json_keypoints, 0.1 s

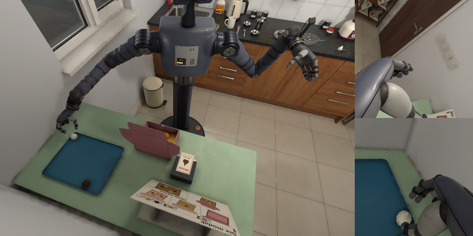R 399 -686 94, 32 5 -95, 49 -86 12, 47, tips 15 16 124, 24 77 126, 6 77 126, -10 40 66, -21 39 60. L 309 511 503, 85 -50 -18, -45 -86 25, 96, tips 15 12 123, 21 -106 124, 4 -106 125, -13 -107 122, -28 -104 102. Base. Camera 934 -46 970, -59 1 -81, -2 100 2
{"right": {"points": [360.4, -693.1, 207.9, 382.2, -657.7, 90.5, 415.0, -715.3, 98.2], "thumb": [14.8, 15.6, 124.3], "index": [23.6, 77.3, 125.5], "middle": [6.2, 77.4, 125.7], "ring": [-10.1, 40.1, 66.2], "little": [-21.5, 39.2, 59.7]}, "left": {"points": [207.3, 570.4, 523.6, 283.0, 460.9, 517.2, 335.2, 560.2, 487.8], "thumb": [15.0, 12.0, 123.1], "index": [21.1, -105.6, 124.2], "middle": [4.0, -106.2, 125.3], "ring": [-12.6, -106.9, 121.5], "little": [-28.2, -104.4, 102.2]}, "base": [0.0, 0.0, 0.000]}

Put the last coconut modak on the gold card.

{"right": {"points": [363.4, -701.6, 179.5, 386.1, -665.8, 62.4, 418.9, -723.5, 70.2], "thumb": [14.9, 15.5, 124.3], "index": [23.6, 77.0, 125.5], "ring": [-10.2, 40.0, 66.2], "little": [-20.8, 39.3, 59.1]}, "left": {"points": [207.8, 570.4, 523.5, 283.6, 461.0, 517.0, 335.8, 560.3, 487.6]}, "base": [0.0, -0.1, 0.000]}
